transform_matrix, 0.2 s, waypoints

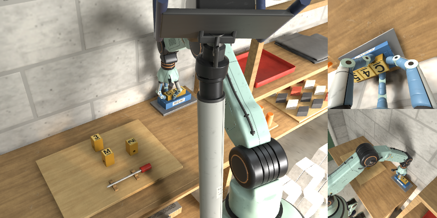R 565 -120 62, 0 -2 -100, 83 56 -1, 34, tips 0 -28 146, 15 9 144, -24 14 146. Base. Camera -377 557 904, 64 -45 -62, -56 -83 3
matrix: -0.564 0.826 0.001 0.565 0.825 0.564 -0.023 -0.120 -0.019 -0.012 -1.000 0.062; gripper: 0.034; thumb: 0.000 -0.028 0.146; index: 0.015 0.009 0.144; middle: -0.024 0.014 0.146
base: 0.000 0.000 0.000

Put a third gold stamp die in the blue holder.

matrix: -0.564 0.826 0.001 0.565 0.825 0.564 -0.023 -0.120 -0.019 -0.012 -1.000 0.061; gripper: 0.048; thumb: 0.000 -0.033 0.146; index: 0.026 0.015 0.146; middle: -0.029 0.017 0.146
